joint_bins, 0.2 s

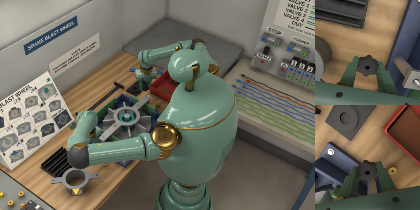R joints 81 62 -81 117 115 -107 -47, 425 -282 82, 1 1 -100, -70 -71 -1, 35. L joints 108 51 -116 116 113 -84 81, 426 235 72, 0 -1 -100, -12 -99 1, 35. Torso joints 334. Base. Camera -318 1110 1438, 31 -66 -69, -88 -47 5

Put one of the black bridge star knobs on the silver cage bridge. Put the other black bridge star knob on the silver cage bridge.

137 125 136 141 151 106 69 57 155 106 122 132 153 128 216 0 128 128 128 128
